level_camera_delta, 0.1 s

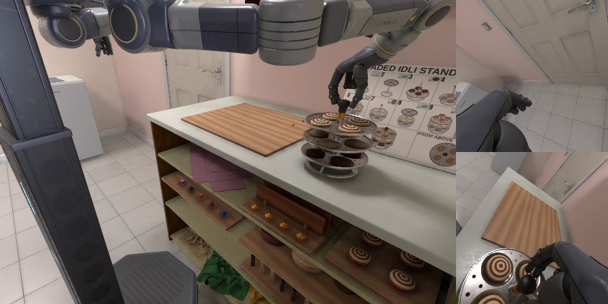R 306 153 615, -1 100 1, -44 -1 90, 35, tips 14 22 124, 24 71 126, 6 72 125, -10 40 66, -21 39 60. L -577 63 1188, 0 100 0, -1 0 -100, 96, tips 15 12 123, 21 -106 124, 4 -106 125, -13 -107 122, -28 -104 102. Base. Camera 1230, 0 44 90, 100 1 0

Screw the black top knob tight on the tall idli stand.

R500500499499483500500t500500500i500500500r500500500l500500500 L500500500500500500500 B500500500
